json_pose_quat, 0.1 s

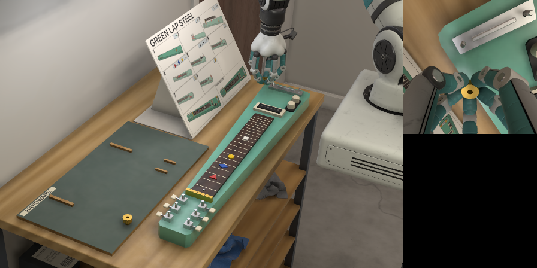R 487 -388 91, 0 0 -100, -17 98 0, 16, tips 0 -16 146, 16 -5 146, 10 13 145, -9 13 146, -15 -5 146. Base. Camera -56 1243 976, 35 -77 -54, -90 -44 4
{"arm": {"position": [0.487, -0.388, 0.091], "rotation": [0.002, -0.087, 0.996, 0.002], "gripper": 0.016, "thumb": [0.000, -0.016, 0.146], "index": [0.016, -0.005, 0.146], "middle": [0.010, 0.013, 0.145], "ring": [-0.009, 0.013, 0.146], "little": [-0.015, -0.005, 0.146]}, "base": [0.000, 0.000, 0.000]}

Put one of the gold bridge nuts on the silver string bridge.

{"arm": {"position": [0.475, -0.429, 0.090], "rotation": [0.001, -0.160, 0.987, -0.001], "gripper": 0.002, "thumb": [0.000, -0.010, 0.142], "index": [0.005, -0.004, 0.140], "middle": [0.004, 0.007, 0.142], "ring": [-0.003, 0.004, 0.140], "little": [-0.004, -0.003, 0.140]}}
